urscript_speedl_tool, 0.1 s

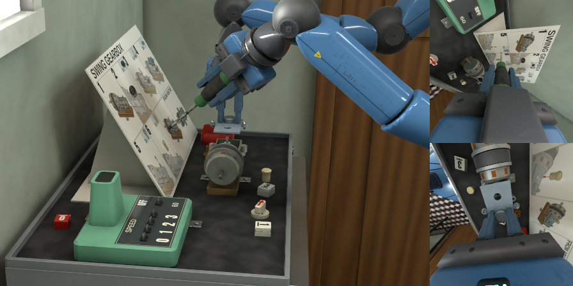R 38 476 1430, 0 100 0, -99 0 11, 25. L 0 358 1219, -58 67 46, -53 -74 41, 30. Base. Camera 596, 1 35 94, 100 -2 0

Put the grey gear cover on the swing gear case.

speedl(in_tool([0.005, 0.007, 0.029, 0.00, 0.00, 0.00]), a=5) # right
rq_move(254) # right
speedl(in_tool([0.000, 0.000, 0.000, 0.00, 0.00, 0.00]), a=5) # left
rq_move(255) # left
set_base([0.000, 0.000, 0.00])
